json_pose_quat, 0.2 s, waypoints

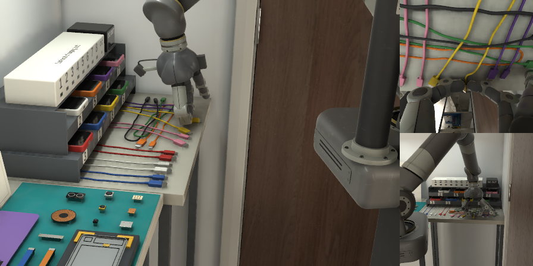R 432 380 860, 0 -22 -98, 96 -27 6, 4, tips 0 -15 157, 30 122 159, 0 11 158, -30 120 161. Base. Camera -944 607 1415, 90 -17 -39, -17 -99 4
{"arm": {"position": [0.432, 0.380, 0.860], "rotation": [0.086, 0.795, 0.597, -0.067], "gripper": 0.004, "thumb": [0.000, -0.015, 0.157], "index": [0.030, 0.122, 0.159], "middle": [0.000, 0.011, 0.158], "ring": [-0.030, 0.120, 0.161]}, "base": [0.000, 0.000, 0.000]}

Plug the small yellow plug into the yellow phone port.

{"arm": {"position": [0.433, 0.380, 0.857], "gripper": 0.000, "index": [0.030, 0.119, 0.162], "middle": [0.000, 0.009, 0.158], "ring": [-0.030, 0.121, 0.160]}}
